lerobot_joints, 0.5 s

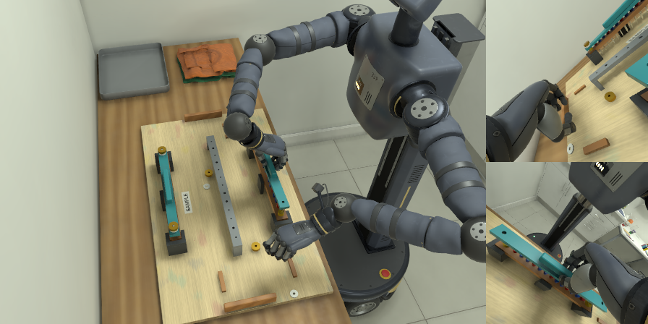R joints 88 -4 -94 64 123 -103 -114, 426 70 154, -1 -3 -100, -100 -9 1, 11, tips 15 34 124, 21 60 125, 4 60 125, -13 59 122, -27 58 110. L joints 59 84 -90 131 1 -53 85, 478 352 101, 36 14 -92, -93 -1 -36, 8, tips 18 -30 106, 18 -64 108, 7 -44 74, -10 -40 66, -21 -39 59. Torso joints 688. Base. Camera 721 911 1143, -16 -65 -75, -97 23 1
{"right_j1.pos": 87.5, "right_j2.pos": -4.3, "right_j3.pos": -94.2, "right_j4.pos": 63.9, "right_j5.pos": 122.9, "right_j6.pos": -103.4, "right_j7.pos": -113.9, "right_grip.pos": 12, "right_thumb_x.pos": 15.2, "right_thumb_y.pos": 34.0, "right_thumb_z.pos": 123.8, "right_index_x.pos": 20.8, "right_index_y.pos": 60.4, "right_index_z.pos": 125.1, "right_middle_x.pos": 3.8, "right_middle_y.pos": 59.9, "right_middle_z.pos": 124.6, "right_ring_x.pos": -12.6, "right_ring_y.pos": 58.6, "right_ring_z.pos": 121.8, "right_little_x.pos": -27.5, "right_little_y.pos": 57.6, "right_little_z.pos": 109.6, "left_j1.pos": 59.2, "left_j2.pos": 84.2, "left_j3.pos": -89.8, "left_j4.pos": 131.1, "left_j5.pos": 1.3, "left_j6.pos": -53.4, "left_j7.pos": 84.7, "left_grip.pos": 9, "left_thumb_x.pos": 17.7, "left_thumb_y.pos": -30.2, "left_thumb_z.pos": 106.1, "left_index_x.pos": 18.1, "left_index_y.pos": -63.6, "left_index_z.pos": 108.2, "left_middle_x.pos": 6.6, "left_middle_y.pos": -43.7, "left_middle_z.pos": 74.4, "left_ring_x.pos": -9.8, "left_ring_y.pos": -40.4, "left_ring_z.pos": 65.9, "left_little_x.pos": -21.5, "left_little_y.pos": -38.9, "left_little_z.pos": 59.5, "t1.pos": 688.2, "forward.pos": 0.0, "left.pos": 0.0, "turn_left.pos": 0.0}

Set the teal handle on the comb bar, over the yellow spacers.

{"right_j1.pos": 86.6, "right_j2.pos": -3.5, "right_j3.pos": -93.7, "right_j4.pos": 64.0, "right_j5.pos": 123.6, "right_j6.pos": -102.8, "right_j7.pos": -113.4, "right_grip.pos": 0, "right_thumb_x.pos": 13.8, "right_thumb_y.pos": 49.1, "right_thumb_z.pos": 118.2, "right_index_x.pos": 20.9, "right_index_y.pos": 51.6, "right_index_z.pos": 122.2, "right_middle_x.pos": 4.2, "right_middle_y.pos": 56.3, "right_middle_z.pos": 123.0, "right_ring_x.pos": -12.3, "right_ring_y.pos": 56.2, "right_ring_z.pos": 120.9, "right_little_x.pos": -27.7, "right_little_y.pos": 58.2, "right_little_z.pos": 109.6, "left_j1.pos": 59.1, "left_j2.pos": 84.2, "left_j3.pos": -89.9, "left_j4.pos": 131.1, "left_j5.pos": 1.2, "left_j6.pos": -53.4, "left_j7.pos": 84.7, "left_grip.pos": 9, "left_thumb_x.pos": 17.8, "left_thumb_y.pos": -30.1, "left_thumb_z.pos": 106.1, "left_index_x.pos": 18.1, "left_index_y.pos": -63.6, "left_index_z.pos": 108.1, "left_middle_x.pos": 6.6, "left_middle_y.pos": -43.8, "left_middle_z.pos": 73.7, "left_ring_x.pos": -9.8, "left_ring_y.pos": -40.5, "left_ring_z.pos": 65.6, "left_little_x.pos": -21.1, "left_little_y.pos": -39.4, "left_little_z.pos": 59.2, "t1.pos": 688.3, "forward.pos": 0.0, "left.pos": 0.0, "turn_left.pos": 0.0}
